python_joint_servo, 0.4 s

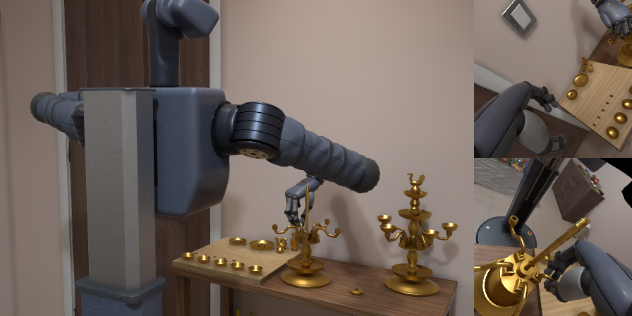R joints 65 32 -65 71 106 -104 -104, 502 -168 166, -5 4 -100, -80 60 6, 3, tips 14 37 124, 23 56 125, 5 55 125, -10 43 56, -22 42 50. L joints 111 71 -98 127 -95 62 -151, 460 220 343, 0 0 -100, -86 50 0, 47, tips 15 -16 124, 24 -78 126, 7 -77 125, -10 -40 66, -22 -39 59. Torso joints 726. Base. Camera -876 -654 529, 89 45 -12, 45 -89 0
right.servo_j([1.128, 0.556, -1.142, 1.238, 1.844, -1.815, -1.807])
right.gripper.move(0.003)
right.move_thumb(0.014, 0.037, 0.124)
right.move_index(0.023, 0.056, 0.125)
right.move_middle(0.005, 0.055, 0.125)
right.move_ring(-0.010, 0.043, 0.056)
right.move_little(-0.022, 0.042, 0.050)
left.servo_j([1.929, 1.239, -1.715, 2.217, -1.660, 1.082, -2.628])
left.gripper.move(0.047)
left.move_thumb(0.015, -0.016, 0.124)
left.move_index(0.024, -0.078, 0.126)
left.move_middle(0.007, -0.077, 0.125)
left.move_ring(-0.010, -0.040, 0.066)
left.move_little(-0.022, -0.039, 0.059)
torso.move(0.726)
base.move(0.000, 0.000, 0.000)

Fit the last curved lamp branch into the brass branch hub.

right.servo_j([1.129, 0.557, -1.142, 1.239, 1.844, -1.815, -1.806])
right.move_thumb(0.014, 0.036, 0.124)
right.move_index(0.023, 0.057, 0.125)
right.move_middle(0.005, 0.056, 0.125)
right.move_little(-0.021, 0.041, 0.051)
left.move_ring(-0.010, -0.040, 0.065)
